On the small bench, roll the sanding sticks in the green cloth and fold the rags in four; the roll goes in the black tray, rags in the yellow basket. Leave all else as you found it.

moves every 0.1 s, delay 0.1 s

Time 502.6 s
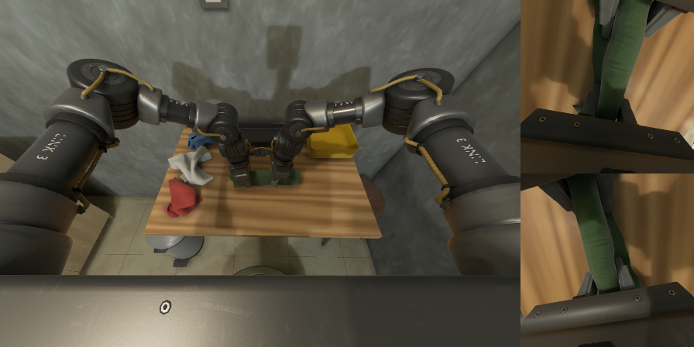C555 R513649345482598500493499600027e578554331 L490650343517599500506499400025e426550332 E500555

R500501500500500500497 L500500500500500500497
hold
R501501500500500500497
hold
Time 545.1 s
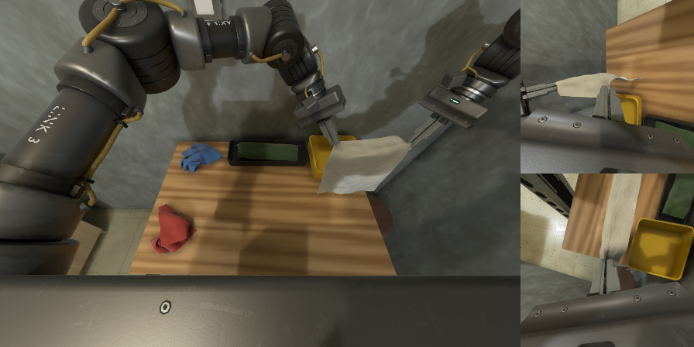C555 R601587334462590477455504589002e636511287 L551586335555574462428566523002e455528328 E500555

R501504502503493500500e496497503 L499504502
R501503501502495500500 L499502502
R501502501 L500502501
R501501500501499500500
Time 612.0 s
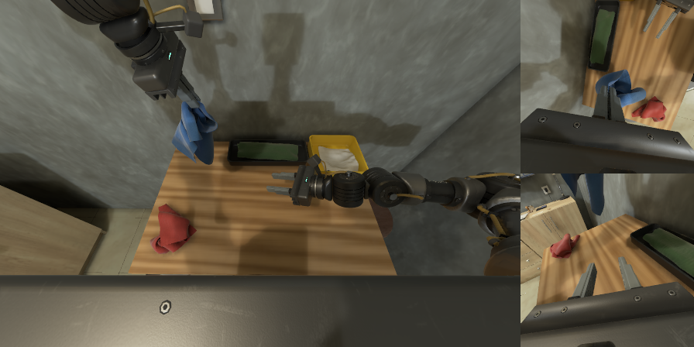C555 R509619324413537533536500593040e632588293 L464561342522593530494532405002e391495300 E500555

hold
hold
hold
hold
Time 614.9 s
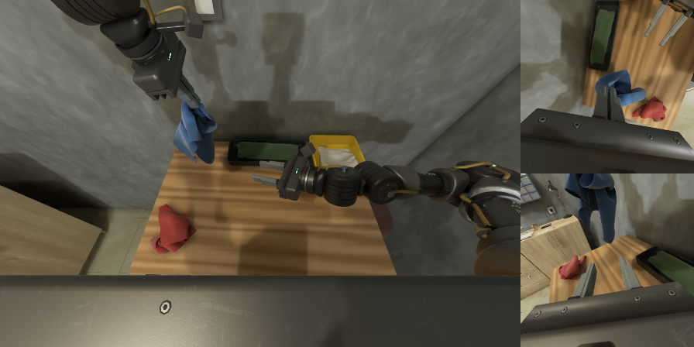C555 R497600323412526540541500591040e623587302 L464561342522593530494532405002e391495300 E500555

R481470498502502505500
R486477499502501504500
R492486499501501503500
R497493499
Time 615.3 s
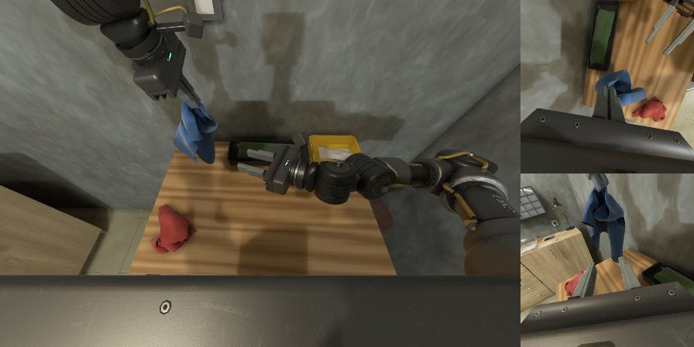C555 R489587323412518543544500590040e614587309 L464561342522593530494532405002e391495300 E500555

hold
hold
hold
hold
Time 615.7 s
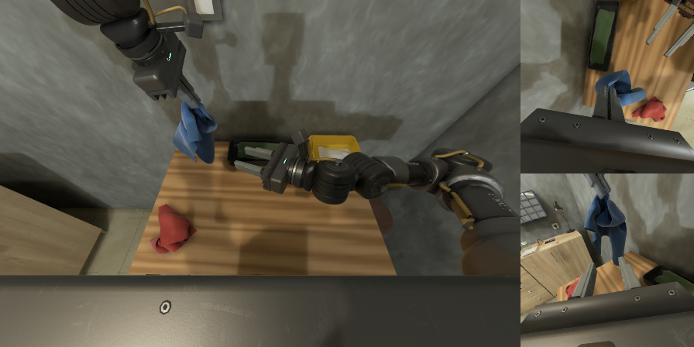C555 R489586322412517544544501590040e614587310 L464561342522593530494532405002e391495300 E500555

hold
hold
R500500500
hold
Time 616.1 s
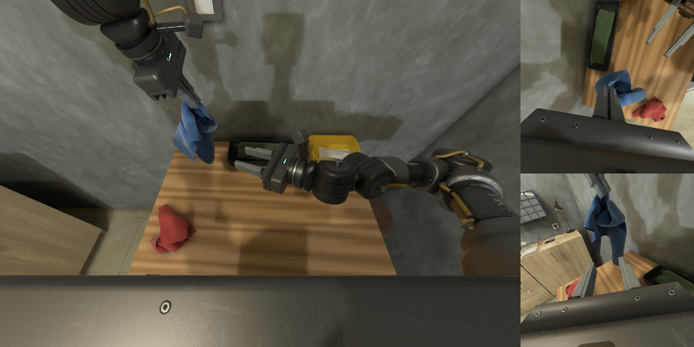C555 R489586322412517544544501590040e614587310 L464561342522593530494532405002e391495300 E500555

hold
hold
hold
hold
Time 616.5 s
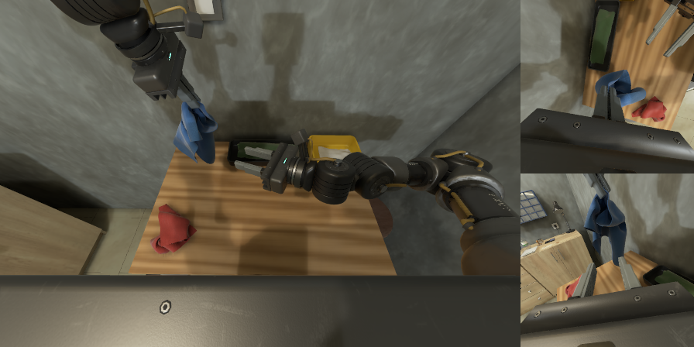C555 R489586322412517544544501590040e614587310 L464561342522593530494532405002e391495300 E500555

hold
hold
hold
hold
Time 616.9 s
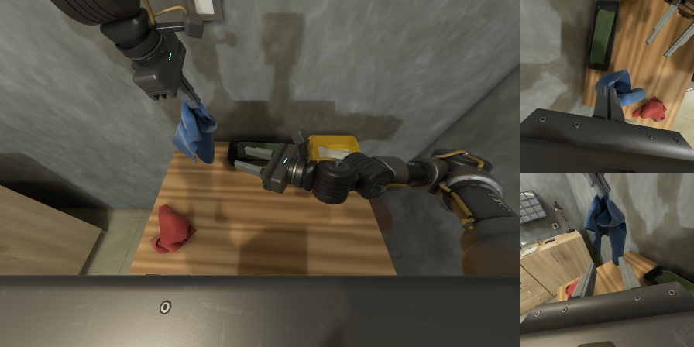C555 R489586322412517543544501590040e614587310 L464561342522593530494532405002e391495300 E500555

R497502500500501500486
R492504500501502501500
R484507499502504502500
R478509499502505503500
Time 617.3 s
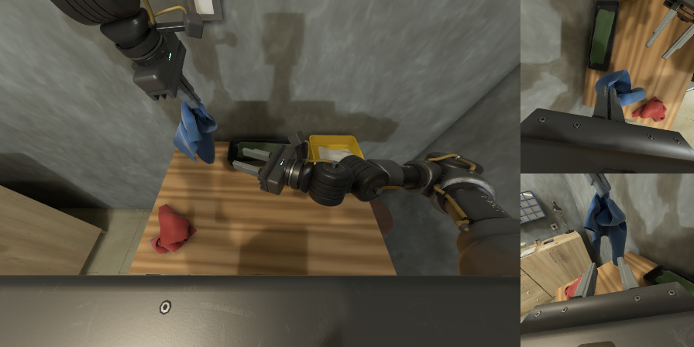C555 R487587323412516545546500589030e612590310 L464561342522593530494532405002e391495300 E500555

R475511499502506503500
R474512499502506504500
R474513499502507504500
R474513499502507504500e450560452
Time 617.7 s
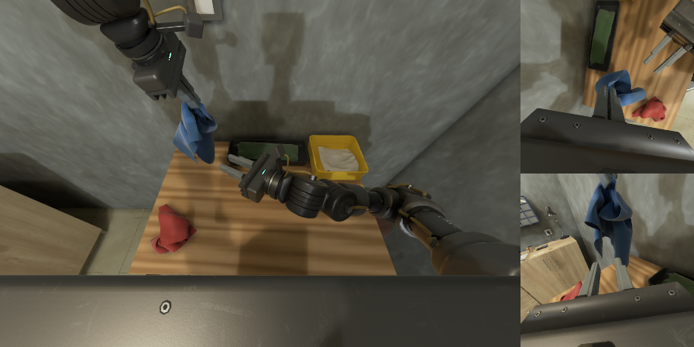C555 R475592322416510553553500585026e592618297 L464561342522593530494532405002e391495300 E500555

R474512499503507504500e450549452
R473511501503506503500e452538456
R473510505502505503500e457525468
R473508509501504502500e464513483
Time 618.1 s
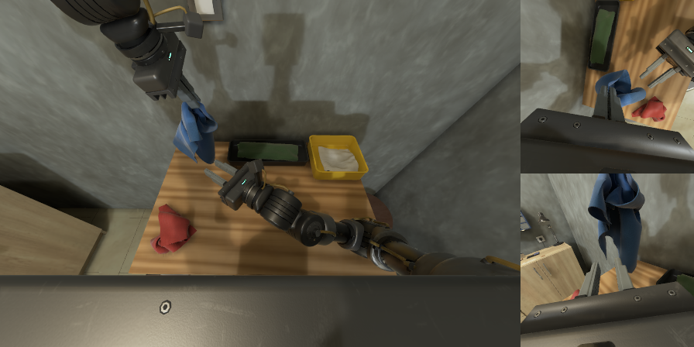C555 R465597323420505560560500580026e574634282 L464561342522593530494532405002e391495300 E500555

R475504513501503501500e473502499
R477502516e479496508
R481501515
R485500512
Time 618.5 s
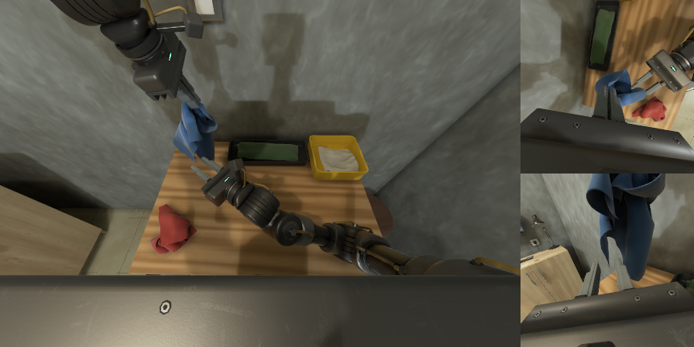C555 R456598328422503562562500578026e566634282 L464562342522593530494532405002e391495300 E500555

R489500508
R493500506
hold
hold
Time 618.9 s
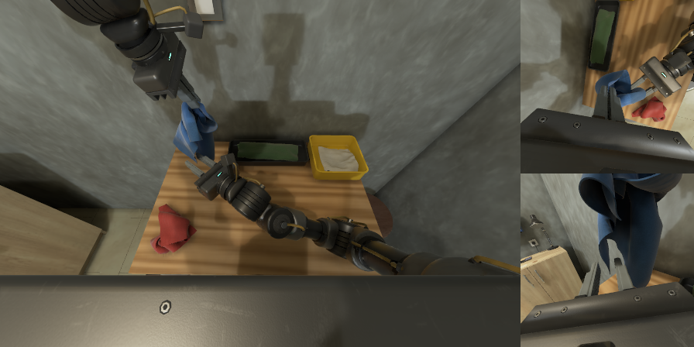C555 R452598331422504562562500578026e562632285 L464561342522593530494532405002e391495300 E500555

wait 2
R499500501500500500490
R497500502500500500482
hold
R498500501
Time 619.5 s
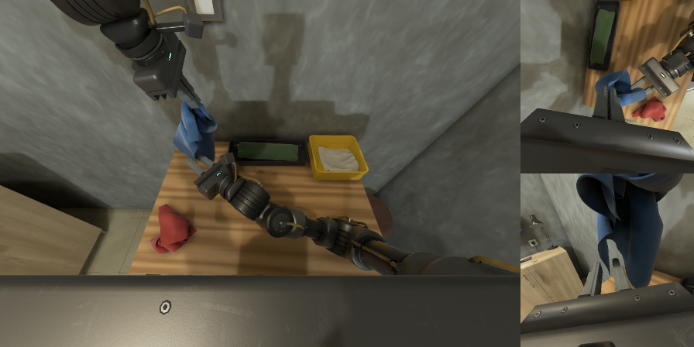C555 R451598332422504562562500578007e562632285 L464561342522593530494532405002e391495300 E500555

hold
R500499500500500500495
hold
hold
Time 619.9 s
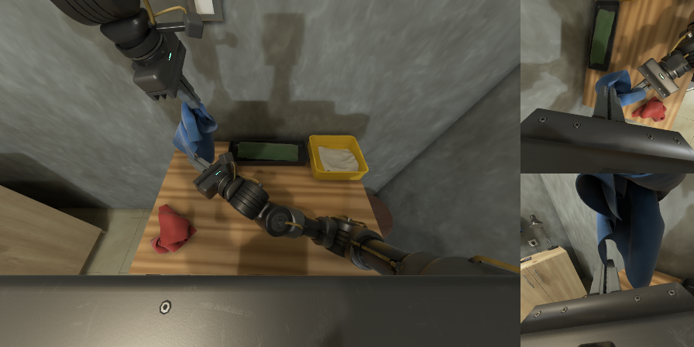C555 R451598332422504562562500578002e561632285 L464561342522593530494532405002e391495300 E500555

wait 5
R502497500500499498500 L497501500499500499500
R506494500499499496500 L494502500499500498500
R511488500498498491500 L487505499498501495500
R515484500497497487500 L483508499498502494500
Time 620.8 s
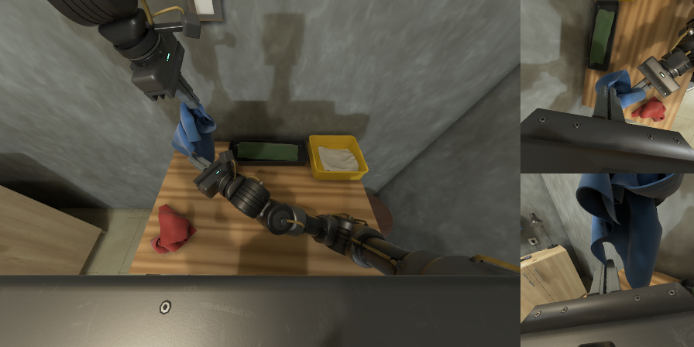C555 R452597332421506561561499579002e562631287 L463562342523593530495532405002e389496300 E500555

R515482500498497487500 L482508499498502493500
R513486500498497489500 L485507500499501494500
R512488499498497490500 L487506499499501495500
R512487499498497490500 L488505499499502495500
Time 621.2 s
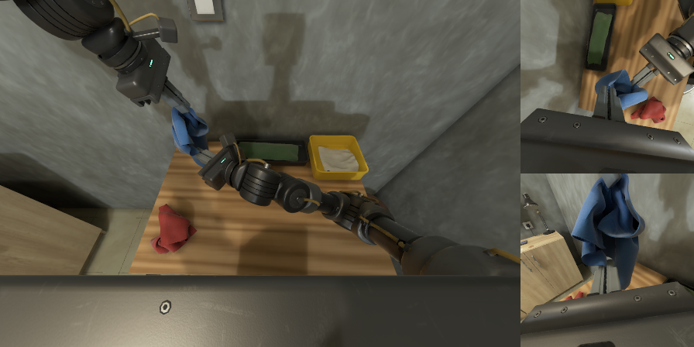C555 R458590332421521558557491581002e570614307 L456565341533591527495530405002e377505296 E500555

R513488500498497490500 L487505499498502495500
R513489502497498489500 L486505500498501495500
R513490502497498488500 L486506499499501495500
R516485502497497486500e495395531 L483507499499502494500
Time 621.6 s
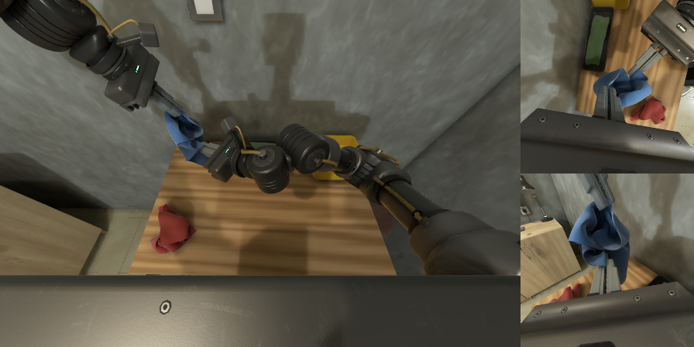C555 R463585331422531555554487583002e570591322 L451567341538589524495528404002e371509294 E500555

R520483501497497484500e502389520 L480508498498502493500
R521481502496497484500e508396510 L480508499498502492500
R519483500496497485500e509418499 L483508499498502493524e482517485
R517486500497497486500e509435494 L489505499499501496500
